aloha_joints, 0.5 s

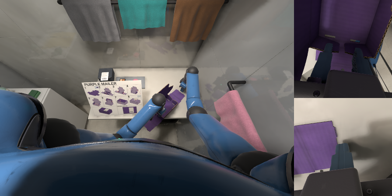R joints 0 34 58 0 -93 -53, 625 -213 29, -1 1 -100, 80 -60 -1, 0. L joints -39 3 110 0 -109 3, 375 -24 68, 6 -5 -100, -59 -81 1, 36. Torso joints 754. Base. Camera 90 11 802, 47 7 -88, 15 -99 0
[-0.678, 0.059, 1.916, 0.005, -1.897, 0.047, 0.39, -0.002, 0.586, 1.019, 0.006, -1.617, -0.928, 0.00, 0.754, 0.000, 0.000, 0.000]

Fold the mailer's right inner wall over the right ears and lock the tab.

[-0.675, 0.056, 1.869, 0.005, -1.858, 0.043, 0.41, -0.005, 0.594, 0.945, -0.001, -1.541, -0.925, 0.00, 0.753, 0.000, 0.000, 0.000]
